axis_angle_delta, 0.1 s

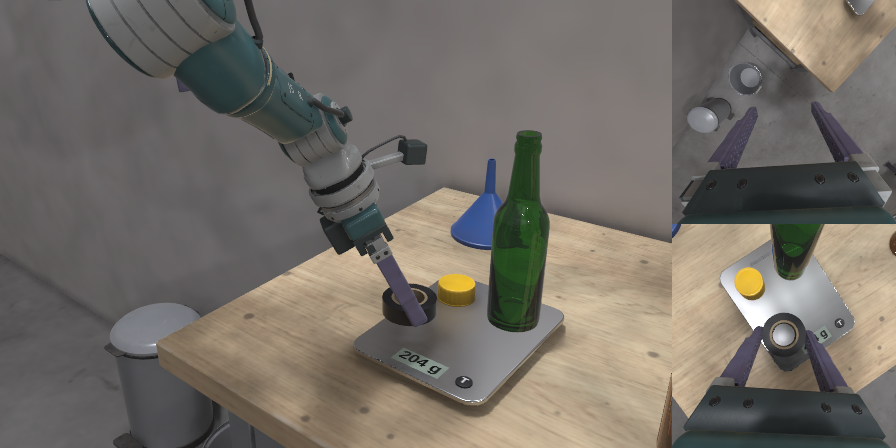R 231 -396 65, 34 -27 -90, -63 -78 -1, 60. L 237 -29 273, 0 -15 -99, -71 -70 11, 80. Camera -292 -763 446, 68 61 -41, 66 -75 -4

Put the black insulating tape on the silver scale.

right position: 2.2 -3.5 -0.8; rotation: -0.07 0.00 -1.00 3.8; gripper: 5.0
left position: 0.0 0.0 0.0
